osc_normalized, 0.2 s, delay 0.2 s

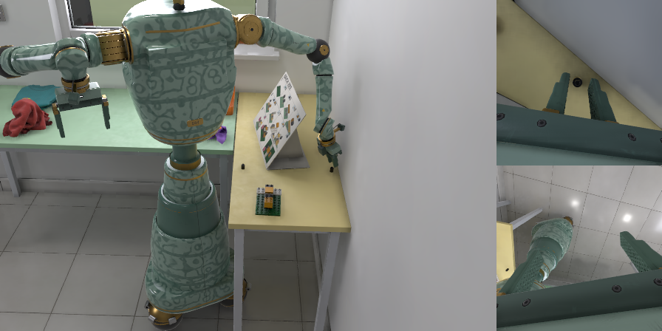R 361 -391 527, 1 0 -100, 0 -100 0, 110. L 191 590 51, -2 35 -94, 100 3 -1, 28. Base. Camera 1621 -495 1233, -74 36 -57, 42 91 2

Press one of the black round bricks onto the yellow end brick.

[0.000, 0.000, 0.000, 0.000, 0.000, 0.000, -1.00, 0.000, 0.003, -0.059, 0.000, 0.000, 0.000, 0.50, 0.000, 0.000, 0.000]
